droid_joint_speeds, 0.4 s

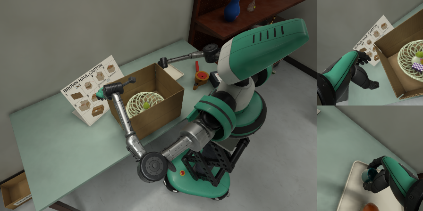R joints 73 22 -98 53 45 -50 75, 659 -180 30, 1 1 -100, 94 -34 0, 43, tips 15 16 124, 24 74 125, 6 75 125, -10 40 63, -21 39 57. L joints 105 86 -86 111 86 -69 17, 471 365 359, 1 0 -100, -99 17 -1, 75, tips 15 -1 125, 21 -92 125, 4 -91 126, -13 -93 121, -27 -94 107. Torso joints 331. Base. Camera -81 662 1104, 38 -46 -80, -77 -64 1

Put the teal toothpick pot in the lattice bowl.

[0.27, 0.23, 0.05, 0.45, 0.12, -0.31, -0.04, 0.71, 0.000, 0.003, -0.001, 0.000, -0.004, 0.000, 0.000, -0.003, -0.001, 0.000, 0.001, -0.007, -0.001, 0.001, -0.006, 0.00, 0.00, 0.00, 0.00, 0.00, 0.00, 0.00, 0.21, 0.000, 0.000, 0.000, 0.000, 0.000, 0.000, 0.000, 0.000, 0.000, 0.000, 0.000, 0.000, 0.000, 0.000, 0.000, 0.000, 0.000, 0.000, 0.000]
